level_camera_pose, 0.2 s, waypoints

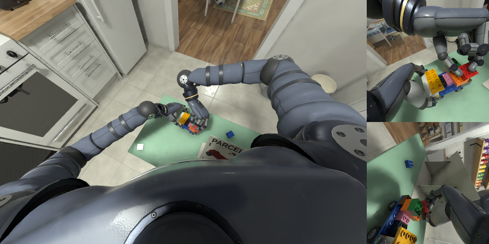R 64 551 208, -21 83 -52, 84 -12 -53, 17, tips 14 30 124, 24 69 127, 6 56 122, -10 43 56, -22 42 51. L -12 599 270, 32 93 -20, -53 0 -85, 58, tips 15 -11 124, 24 -84 125, 6 -84 125, -10 -42 56, -22 -42 51. Base. Head -13 67. Camera 655, 0 92 39, 100 0 0
R516638302479583448584488447017t500500500i500500500m500500500r500500500l500500500 L497650317532593480447500415058t500500500i500500500m500500500r500500500l500500500 B500500500 E500500

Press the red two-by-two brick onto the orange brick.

R516638302479583448584488447002t508525491i497476492m501506503l501499500 L497650318532593480447500415044t501479497i499510499m500510498l501500500
